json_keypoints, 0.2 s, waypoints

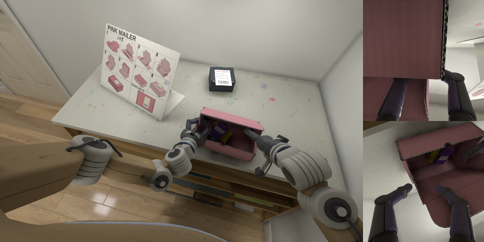R 454 -132 144, 71 20 -68, 12 91 39, 48, tips 0 -32 146, 0 32 147. L 523 54 80, 95 -16 -27, 15 99 -5, 0, tips 0 15 144, 0 2 142. Base. Head 16 53. Camera 85 21 652, 58 16 -80, 27 -96 0
{"right": {"points": [369.3, -156.4, 225.0, 450.5, -163.5, 130.6, 458.4, -101.4, 157.3], "thumb": [0.0, -32.4, 145.8], "index": [0.0, 32.2, 146.9]}, "left": {"points": [409.2, 73.4, 112.6, 524.5, 64.1, 79.3, 521.5, 44.3, 80.2], "thumb": [0.0, 14.8, 143.9], "index": [0.0, 1.7, 142.0]}, "base": [0.0, 0.0, 0.000], "head": [0.278, 0.927]}

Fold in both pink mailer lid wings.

{"right": {"points": [353.7, -157.0, 229.8, 440.7, -158.4, 140.6, 448.8, -99.7, 173.1], "index": [0.0, 32.4, 147.0]}, "left": {"points": [407.8, 72.8, 102.5, 522.6, 63.2, 67.3, 519.5, 43.5, 68.3], "thumb": [0.0, -8.5, 132.2], "index": [0.0, 29.5, 121.7]}, "base": [0.1, -0.1, 0.000], "head": [0.276, 0.926]}
